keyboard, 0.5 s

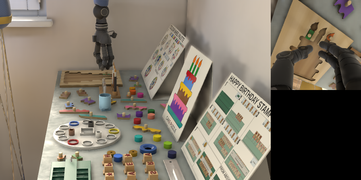R -148 575 2148, 3 100 -3, 57 -4 -82, 15, tips 0 -20 176, 15 18 178, -15 18 178. Camera 648, 1 31 95, 100 -2 0

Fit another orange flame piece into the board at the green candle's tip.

> a22 r25 s135 i1 e26 j1 x1
